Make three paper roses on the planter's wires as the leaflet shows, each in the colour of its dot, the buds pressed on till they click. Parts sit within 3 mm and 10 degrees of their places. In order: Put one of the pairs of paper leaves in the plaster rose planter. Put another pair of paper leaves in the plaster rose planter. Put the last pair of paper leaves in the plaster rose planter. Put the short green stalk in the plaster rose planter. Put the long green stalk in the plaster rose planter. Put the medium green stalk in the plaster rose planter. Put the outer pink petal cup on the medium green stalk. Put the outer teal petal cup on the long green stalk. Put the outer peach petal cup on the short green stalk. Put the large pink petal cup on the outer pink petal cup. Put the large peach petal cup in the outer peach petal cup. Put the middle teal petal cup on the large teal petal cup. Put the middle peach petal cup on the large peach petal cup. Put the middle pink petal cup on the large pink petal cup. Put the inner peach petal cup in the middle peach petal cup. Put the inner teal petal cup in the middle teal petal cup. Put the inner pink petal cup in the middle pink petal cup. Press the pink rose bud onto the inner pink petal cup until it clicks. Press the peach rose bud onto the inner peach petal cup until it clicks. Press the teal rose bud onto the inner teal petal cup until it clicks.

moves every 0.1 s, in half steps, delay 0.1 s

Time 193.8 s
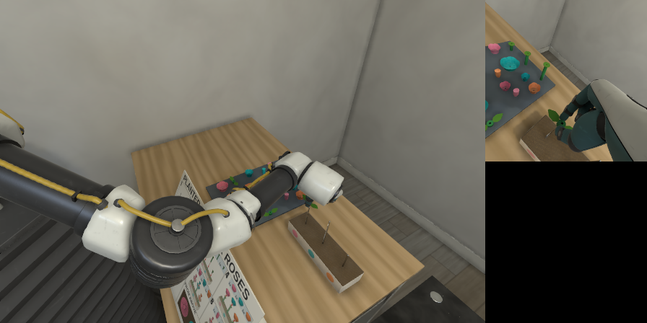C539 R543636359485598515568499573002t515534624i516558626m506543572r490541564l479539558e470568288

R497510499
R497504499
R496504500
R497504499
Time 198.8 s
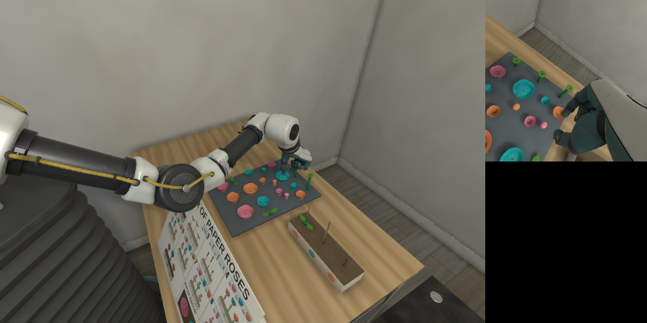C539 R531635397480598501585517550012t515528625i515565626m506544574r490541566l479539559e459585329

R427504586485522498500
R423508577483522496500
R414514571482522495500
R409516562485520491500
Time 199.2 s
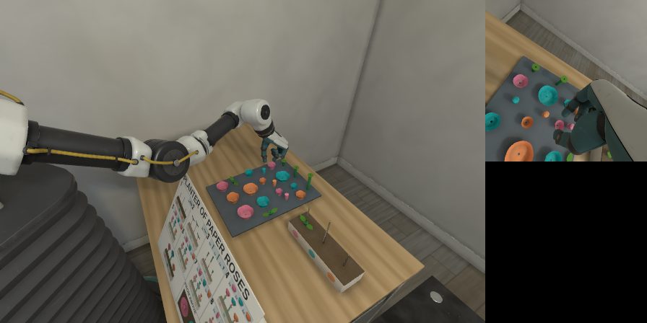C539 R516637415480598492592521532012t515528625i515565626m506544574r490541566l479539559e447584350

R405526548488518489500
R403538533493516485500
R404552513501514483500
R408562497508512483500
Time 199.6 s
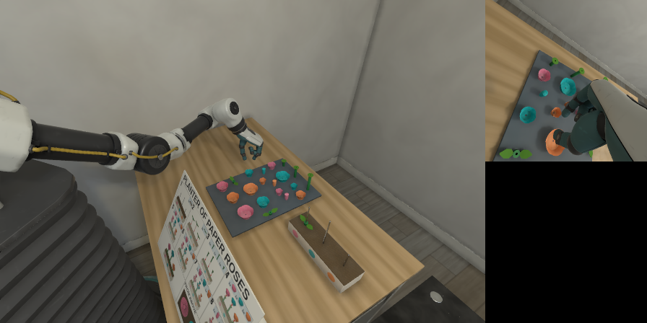C539 R497644424488598488597514519012t515528625i515565626m506544574r490541566l479539559e433586360

R424562484512508485500
R439558482515506486500
R463546486512502490500
R479534490508500495500
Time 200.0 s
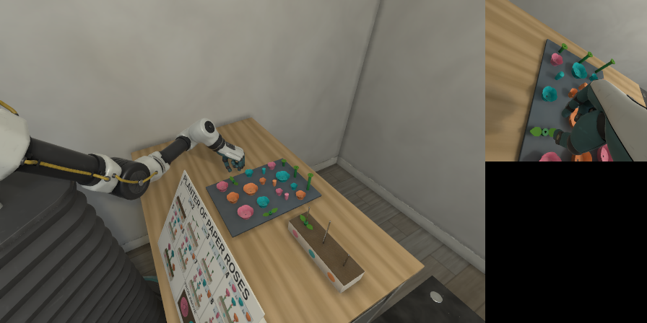C539 R482657422498600497599502514012t515528625i515565626m506544574r490541566l479539559e419598352

R492520495505500497500
R496514498
hold
R499500498
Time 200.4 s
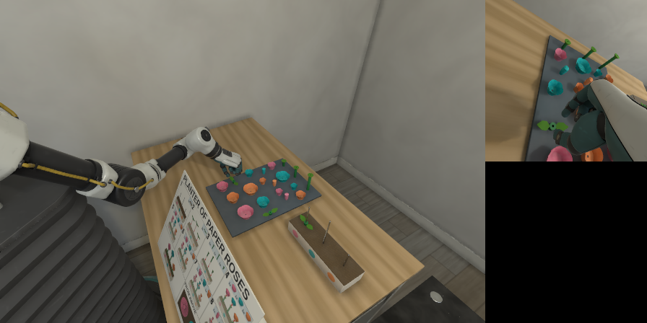C539 R481662421500600500599500514012t515528625i515565626m506544574r490541566l479539559e416601349

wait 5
R499496498
hold
R499496498
hold
hold
R499502498
R499512498
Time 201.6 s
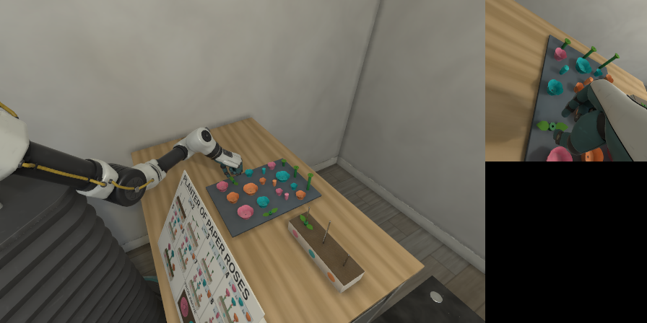C539 R482662421500600500599500514012t515528625i515565626m506544574r490541566l479539559e416601349

R499522498
R497528499
R497526499
R497520499
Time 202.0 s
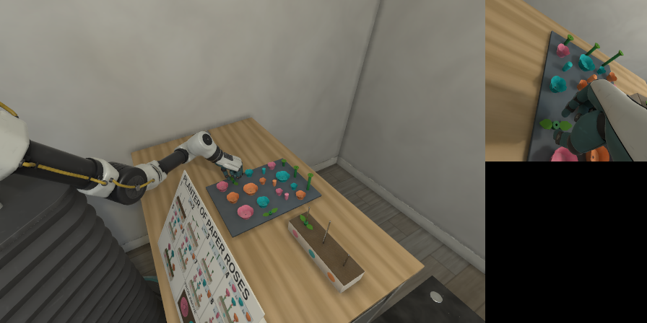C539 R482667421500600500599500514012t515528625i515565626m506544574r490541566l479539559e417600350

R497512499
R499506498
hold
hold
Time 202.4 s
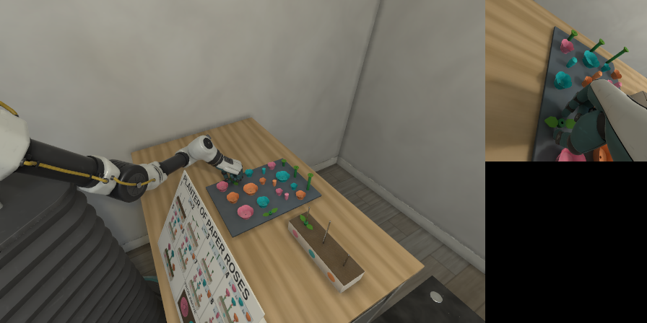C539 R482670421500600500599500514012t515528625i515565626m506544574r490541566l479539559e417599351

hold
Ri499501500
hold
R496500498i499501499
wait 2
Rt499500500
Ri500500501
Rt499505500i500497501
Ri500496500
Rt500505500i501494500
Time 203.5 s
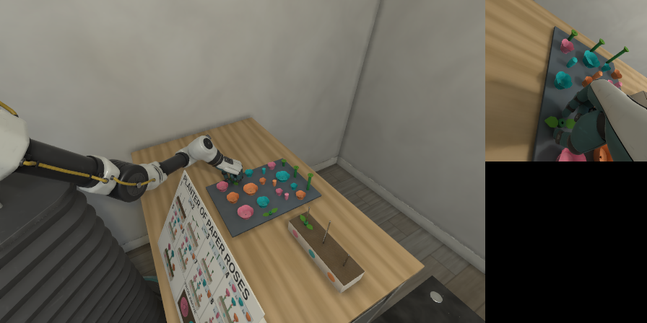C539 R482670421500600500599500514010t515529624i515565626m506543574r490541566l479539559e417599351

Rt500505500i501493500
Rt500504500
Rt500501500i501495499
Rt500502499i501494498m500500499r500500499
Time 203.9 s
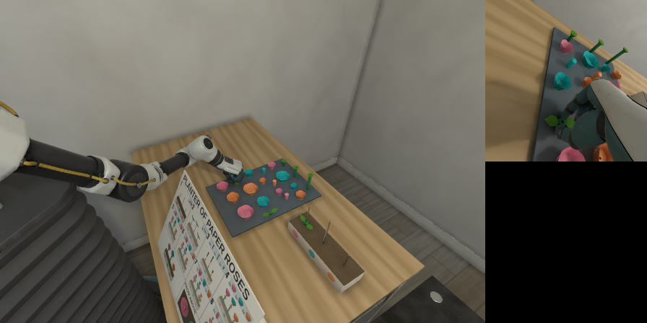C539 R482670421500600500599500514002t515536625i515562627m506543574r490541566l479539559e417599351

Ri501494498l500500499
Rt500503499m500500498
hold
Rr500500499l500500499
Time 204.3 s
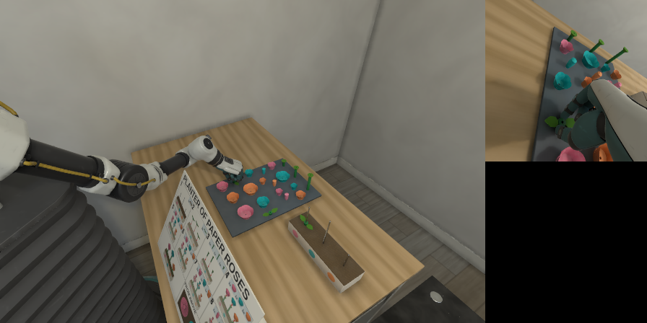C539 R482670421500600500599500514002t515535624i516560626m506544573r490541565l479539559e417599351

hold
hold
R496490500
R500476500497502502500
R518450503493508504500
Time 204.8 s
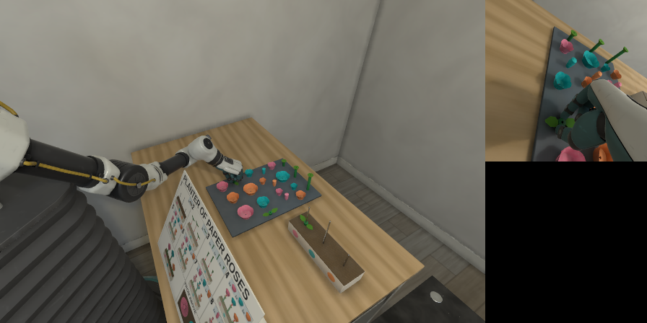C539 R482670421500600500599500514001t515536624i516560626m506544572r491541564l478539558e417599351

R537430503489514505500
R556418502488516507500
R569416497486516509500
R579416486489514509500
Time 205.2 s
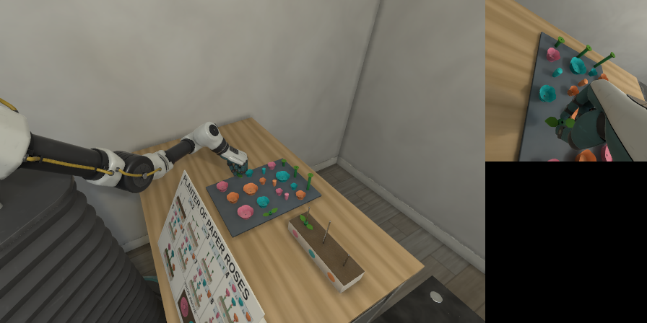C539 R489658421496600493600504505001t515535624i516559626m506544572r491541564l478539558e423594356

R579422476492512510500
R585432463495510508500
R587446450500508504500
R584462438504506502500
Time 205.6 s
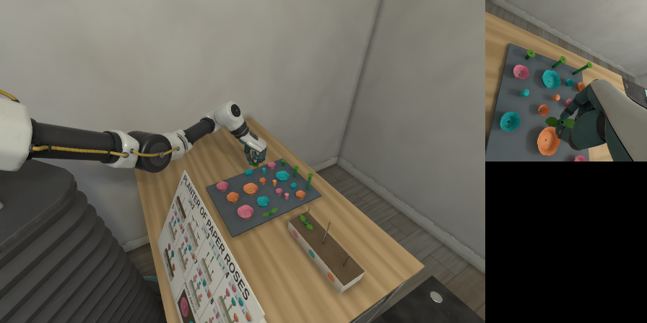C539 R506643417489599488599511496001t515535624i516559626m506544572r491541564l478539558e436584361

R584470430506504501500
R582476424506502498500
R577478423508500497500
R573482416508498497500
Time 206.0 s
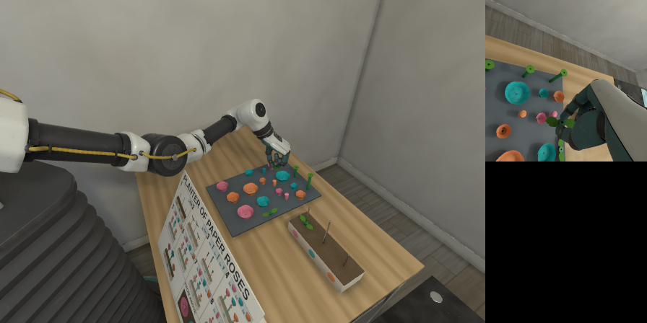C539 R524637403487599492599513493001t515535624i516559626m506544572r491541564l478539558e447582353

R569482414507498496500
R564484410506498494500
R562484407507498493500
R558484402507496493500
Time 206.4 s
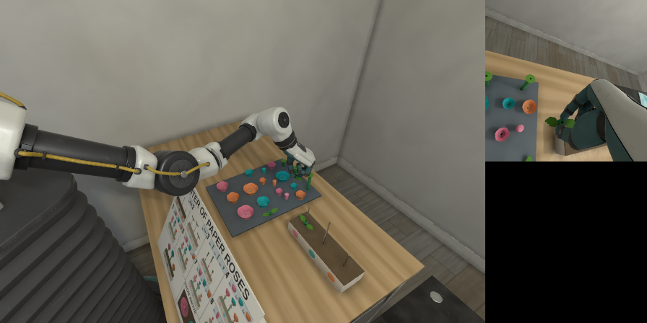C539 R540634386489599497599510495001t515536624i516559626m506544572r491541564l478539558e456584338

R554484402505496492500
R548484401504496491500
R543486400504496491500
R540488394502496492500
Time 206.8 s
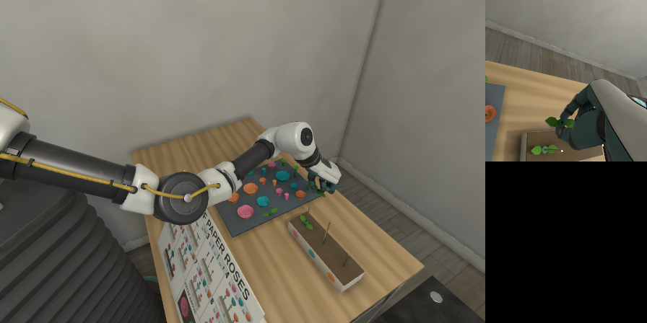C539 R552632365495600500600505498001t515536624i516559626m506544572r491541564l478539558e463583318

R536490392501496494500
R529496392500496496500
R520502393498496497500
R509512402497496499500
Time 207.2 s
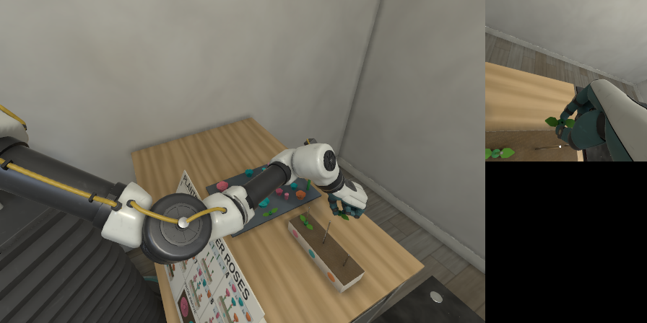C539 R560631343500600501600500501001t515536624i516559626m506544572r491541564l478539558e468576296

R500520415496496500500
R493526440498496501500
R490524461500496500500
R492516484502496499500
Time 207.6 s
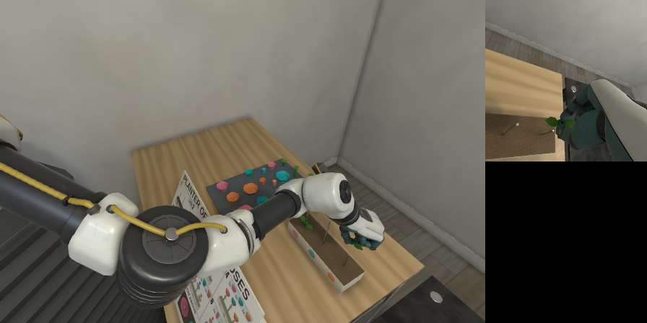C539 R562636325500600499600500504001t515536624i516559626m506544572r491541564l478539558e469567282

R495510496
R496504500
hold
R496496500
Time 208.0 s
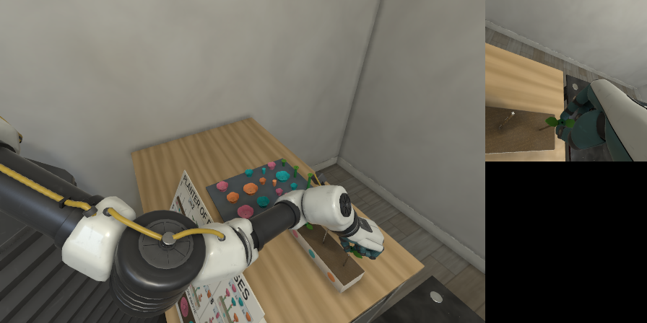C539 R561639323500600500600500506001t515536624i516559626m506544572r491541564l478539558e469567281

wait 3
R496494500
R496492500
hold
hold
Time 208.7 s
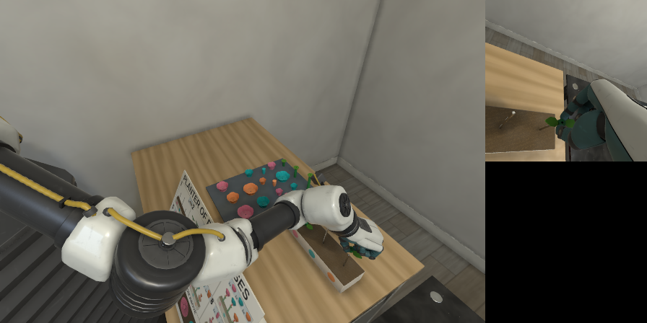C539 R561639323500600500600500506001t515536624i516559626m506544572r491541564l478539558e469567281

R496496500
hold
R496498500500502500500
R498504501500506500500
R500514500501508497500
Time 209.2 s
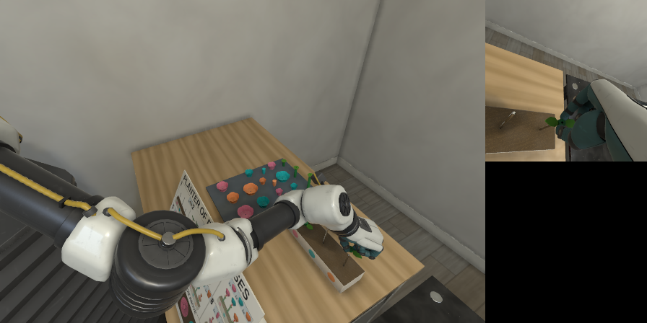C539 R561639323500600500600500505001t515536624i516559626m506544572r491541564l478539558e469567281

R499522503
R497524502
R497516502
R496506500
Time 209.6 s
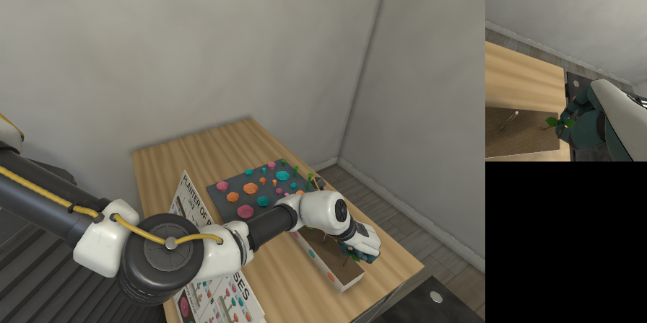C539 R562644324501600501600499502001t515536624i516559626m506544572r491541564l478539558e467573285

R496502500
R496504498500502500500
R497504499
R496504500
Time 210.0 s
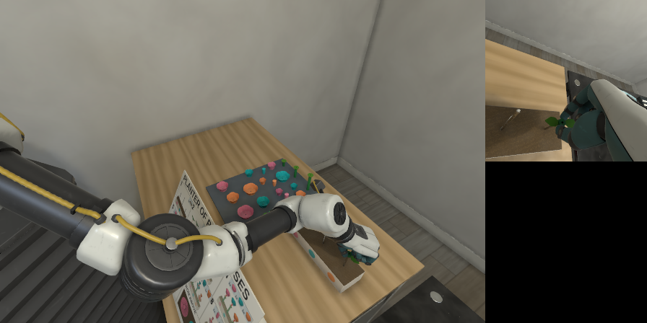C539 R562646323501600501600499502001t515536624i516559625m506544572r491541564l478539558e466575287

hold
hold
hold
R496498498503500501500
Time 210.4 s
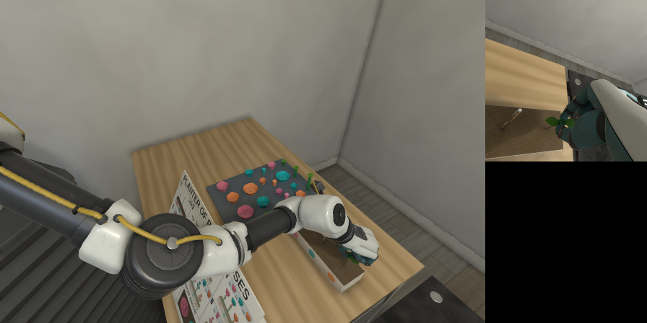C539 R562647324501600501600499501000t515536624i516559626m506544572r491541564l478539558e466576288

R496500498507500500500
R496504498514500500500
R495508496521500499500
R497512495523500499500
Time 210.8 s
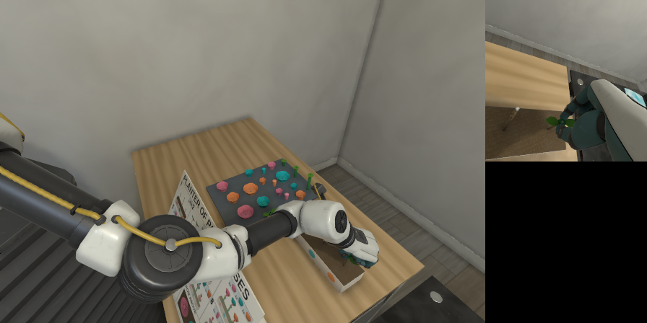C539 R562648324500600508600499501000t515536624i516559626m506544572r491541564l478539558e466576286

R497514495524500501500
R495514496524500501500
R495512496523498499500
R495512496523498499500
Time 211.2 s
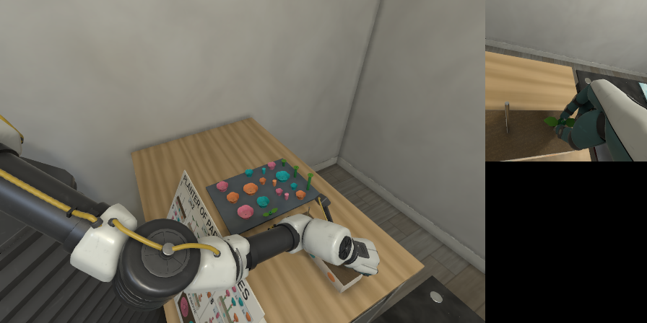C539 R562652323500597525600500502001t515536624i516559626m506544572r491541564l478539558e465575284

R495512496522500501500
R496510498517502501500
R494510499513500499500
R496516500
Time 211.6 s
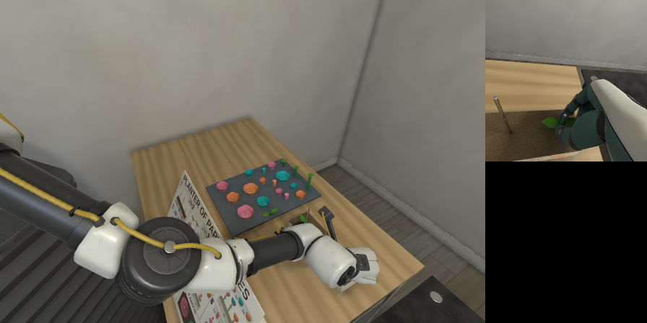C539 R562655323500592539600500502002t515535624i516559626m506544572r491541564l478539558e465576286

R496522500
R495518503
R492510503498500501500
hold
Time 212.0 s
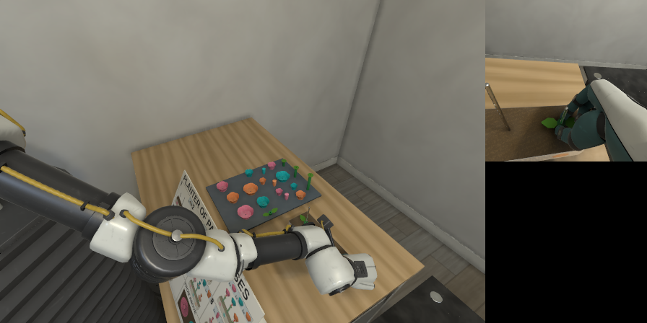C539 R562659323500591541600499502002t515534625i516559625m506544572r491541564l478539558e466578293

hold
hold
hold
hold
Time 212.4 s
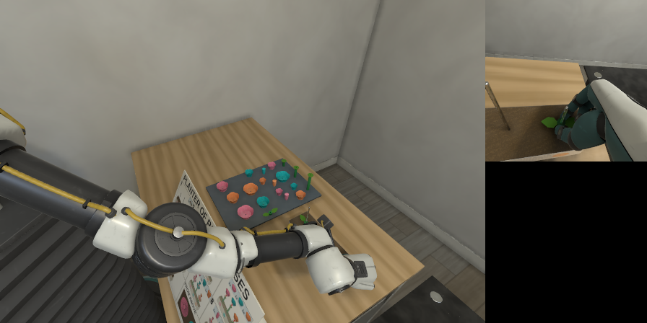C539 R562660323500591541600499502002t515535624i516559626m506544572r491541564l478539558e466578295

Rt500502500i500498500
Rt500501500i500499500
Rt500498500i500501500
Rt500496500i500503500
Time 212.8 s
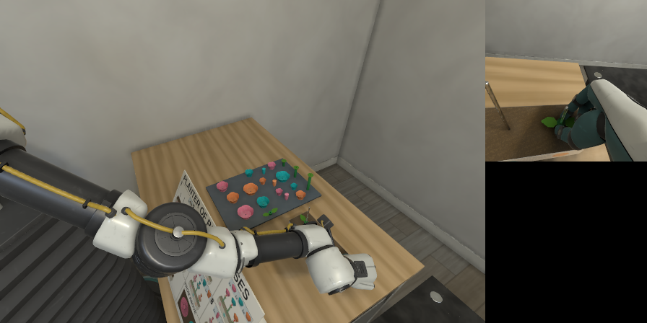C539 R562660323500591541600499502002t516535625i516560626m506544572r491541564l478539558e466578295

Rt500495500i500505500
hold
Rt499495500
hold
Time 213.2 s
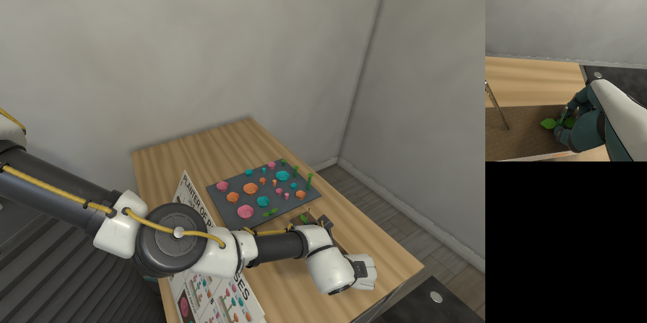C539 R562660323500591541600499502006t516532624i516563626m506544572r491541564l478539558e466578295

Rt499496500i499502499
Rt499496501
R494492502i499501500
R493480500t498497501
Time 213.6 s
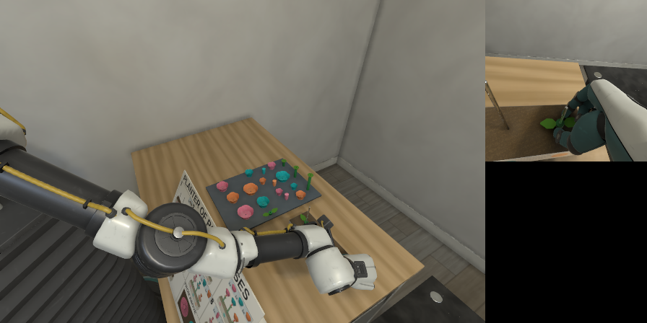C539 R562660323500591541600499502010t516529624i515565625m506544572r491541564l478539558e466578295

R493464500
R494438502t499501500m500500501r500500501l500500501
R493422504t500502500m500500502
R495420510497494502500r500500502
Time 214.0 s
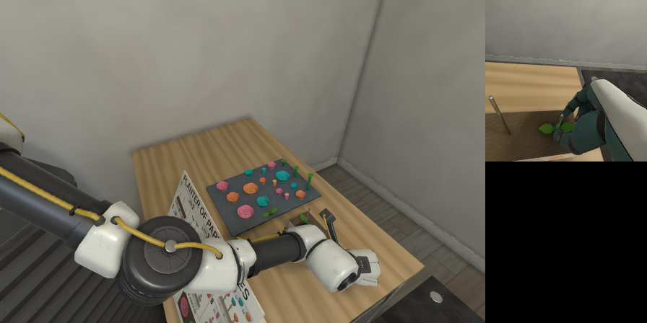C539 R562652322500592540600499502012t514527625i515565626m506543572r491541564l478539558e465575286

R496430519492486503500i500499500l501500501
R495432541486472504500
R489436557483458506500
R482436568484446508500
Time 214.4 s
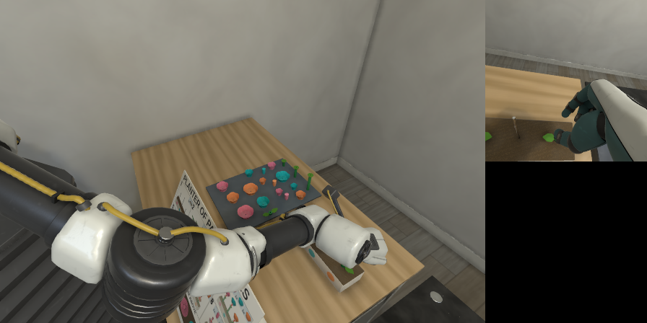C539 R562639328492594533599502516010t515529625i515565626m506543574r491541566l479539559e470563279

R473440566488442507500
R466442562493440507500
R460444553496440505500
R456446547499440506500
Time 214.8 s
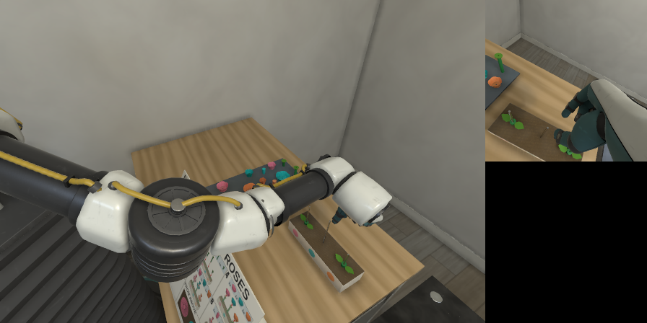C539 R556627341477595519583509555010t515529625i515564626m506543574r491541566l479539559e474559287

R453448542502442506500
R448450538503440505500
R445452532505442504500
R442450532508440505500
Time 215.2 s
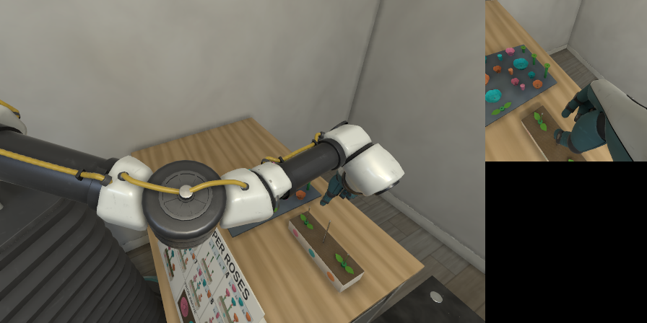C539 R547617349468594508553511584010t515529625i515564626m506543574r491541566l479539559e476558295

R442450527509442506500
R441452526510442508500
R439454524510444508500
R445458521509450506500
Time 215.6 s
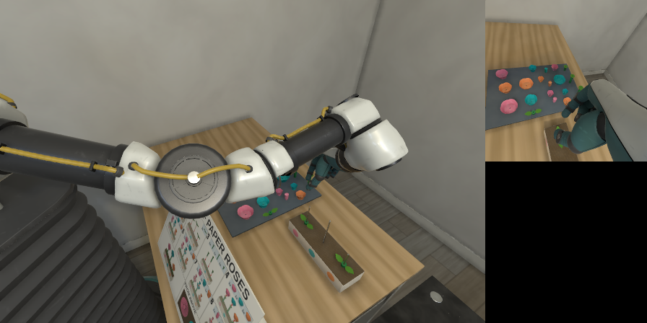C539 R536607355462593500513505599010t515529625i515564626m506543574r491541566l479539559e478557304

R452464514508458505500
R461472510505470504500
R471480506504480502500
R481488503502488503500
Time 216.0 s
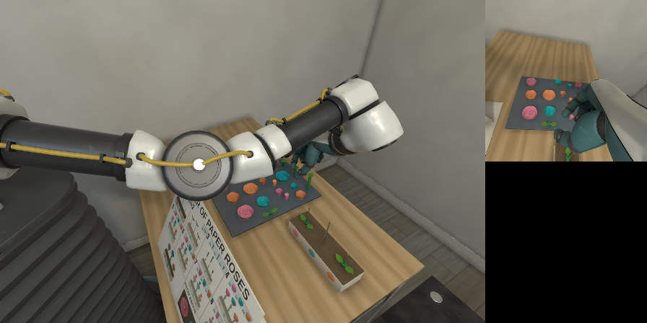C539 R529602358460592494487501599010t515529625i515564626m506543574r491541566l479539559e478556311

R487492501501494502500
R490494499
hold
R493494497500500500500
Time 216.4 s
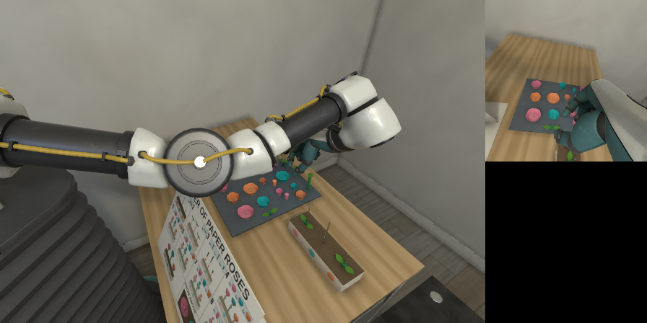C539 R527600358460591493481499598010t515529625i515564626m506543574r491541566l479539559e478556313

hold
hold
hold
hold
R489498498
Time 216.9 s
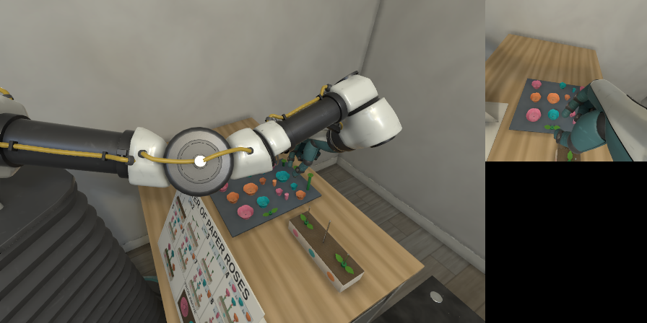C539 R527600358460591493481499598010t515529625i515564626m506543574r491541566l479539559e478556314

hold
hold
hold
B499500501
